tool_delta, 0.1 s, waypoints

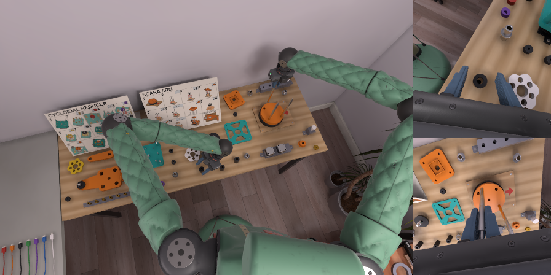R 358 1049 688, 1 100 1, 97 -1 26, 12. L -33 1260 294, -56 77 -32, -49 0 87, 52. Base. Camera 1329, 0 94 35, 100 0 0

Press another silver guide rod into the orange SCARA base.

R479481512500500500489 L500500500499499501500 B500500500
